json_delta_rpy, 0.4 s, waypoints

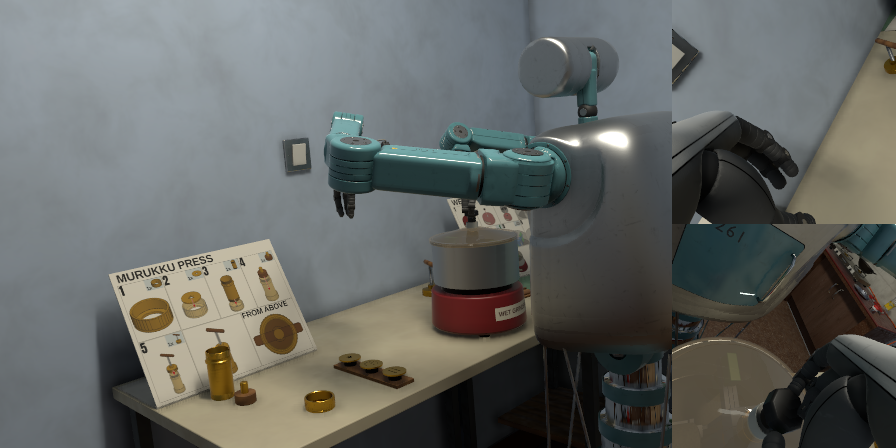R 427 -48 271, 0 1 -100, -68 73 1, 22, tips 16 21 107, 17 73 108, 6 43 74. L 579 216 326, 0 1 -100, -91 42 1, 34, tips 15 -22 125, 24 -72 125, 6 -71 126. Base. Camera -634 1283 528, 76 -64 -14, -65 -75 -10

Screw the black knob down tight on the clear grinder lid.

{"right": {"position": {"x": -1.0, "y": 1.0, "z": 0.0}, "rotation": {"roll": 0.0, "pitch": 0.0, "yaw": 11.0}, "grip": 0.20, "thumb": {"thumb_x": -0.6, "thumb_y": -2.7, "thumb_z": 0.1}, "index": {"index_x": 0.5, "index_y": -7.5, "index_z": 0.0}, "middle": {"middle_x": 0.0, "middle_y": 0.0, "middle_z": 0.2}}, "left": {"position": {"x": -0.1, "y": 0.2, "z": 0.1}, "rotation": {"roll": -0.1, "pitch": 0.0, "yaw": 0.0}, "thumb": {"thumb_x": -0.2, "thumb_y": -0.1, "thumb_z": 0.0}, "index": {"index_x": 0.0, "index_y": -0.1, "index_z": 0.0}, "middle": {"middle_x": 0.0, "middle_y": -0.1, "middle_z": 0.0}}}
